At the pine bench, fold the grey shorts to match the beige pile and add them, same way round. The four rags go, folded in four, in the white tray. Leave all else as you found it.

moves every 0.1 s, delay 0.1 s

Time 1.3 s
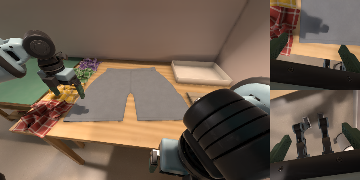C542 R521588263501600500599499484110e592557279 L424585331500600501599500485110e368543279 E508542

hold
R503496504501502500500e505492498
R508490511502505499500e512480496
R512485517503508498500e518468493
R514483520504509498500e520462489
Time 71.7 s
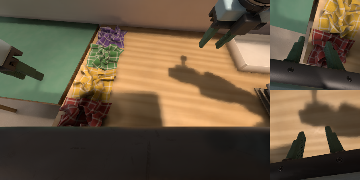C562 R556563320502598520600500492043e620516267 L420566293502598520600500493044e355535248 E500562

hold
hold
hold
R487502497501494500500 L500500500500507500500
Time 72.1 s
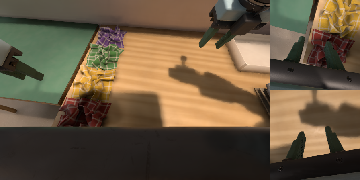C562 R556563320502598520600500492043e620516267 L420566293501598520600500493044e354535248 E500562

R474503494501489500500 L500501500500513500500
R468504493501487500500 L499502500501515499500
R469504493501486501500 L500502501501516499497
R470505492501486501500e488497511 L501502500500516499500
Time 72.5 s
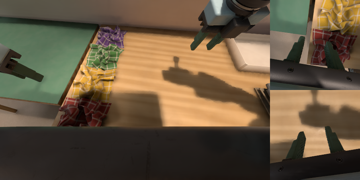C562 R546565318498598521600500508043e615516272 L420566293506598520597500475044e354536245 E500562

R470506492501487501497e487496511 L501503500500516499500
R470506491502487501500 L500504500501516499500
R470506491502486501500 L499505500501516500500
R471506491501486501500 L500505500500516500500
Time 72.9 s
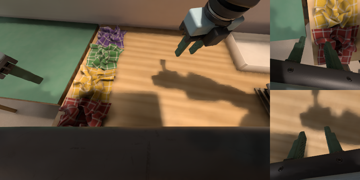C562 R533567314492597523596501528040e609514277 L420567293511598518588499452041e353537243 E500562

R471507491501487501500 L501506500500515499497
R471507490501487500500 L501507500501515499497
R471508490501487500500e483498512 L500508499501516499500
R471507490501487501500 L500508499500516500500
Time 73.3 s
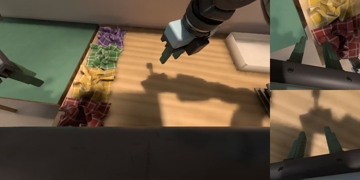C562 R522569311488597522589501545040e604515282 L420570293515598516576499435038e352538241 E500562

R472508489502486501497 L500508500500515500500
R472509489501486501500 L501510500500516499500
R472508489501487501500 L500510499501516499500
R472508489502487501500 L500511499501515499500
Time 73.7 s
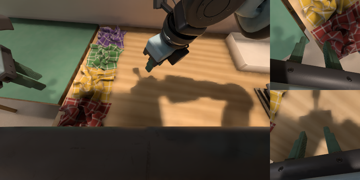C562 R508573306482596520577501564037e593516288 L420574293520597512556499417038e351540239 E500562

R473509488502486501500e480500509 L500511499501515500497
R473509488501486501500e480502509 L501511499500516500500
R473508488501487501500e479506510 L501512499500516499500
R472509487501487502500e479505509 L500513499501516499500
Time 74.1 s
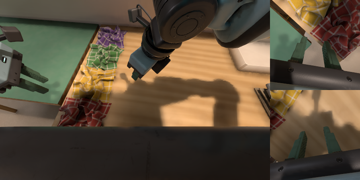C562 R496577301477596518562500578037e584517293 L421579292522597507535499406035e351541239 E500562

R471509486501487503497e478505508 L500513499501515499500
R470510485501487503500 L500514499500515500500
R470510484501487503500 L500515499500516500497
R471511484501487502500 L501518499501516498500
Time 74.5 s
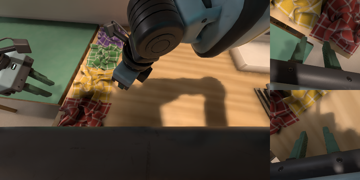C562 R485581295471595515548501588034e577519296 L421584292524597503515499401035e351542239 E500562

R473512484501487502500 L502523498500515497496
R475513485501487503500 L502529497500515497500
R477515487501487503500 L503532497500514496500
R480518489501488503500 L502522498500509497500
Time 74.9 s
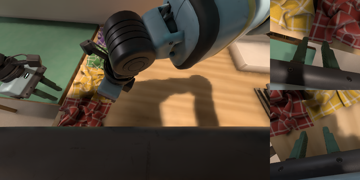C562 R473586289465593510530501595034e567524298 L421594291527596497491500400030e351545239 E500562

R484522490501490502500e486512504
R488528493
R492530496
R496520498
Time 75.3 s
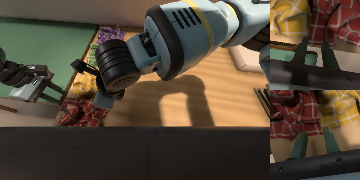C562 R466596284462592506516500599034e560530300 L422600291529595495483500401030e351546239 E500562

R499507499
hold
hold
R501505500 L502505499
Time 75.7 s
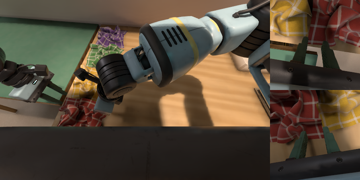C562 R465601284462592506516500599034e558534300 L422600291529595495484500401030e351546239 E500562

R502511499 L503510497
R503513498 L504513497e499499500
R503513498 L503513497
R503513498 L504512498
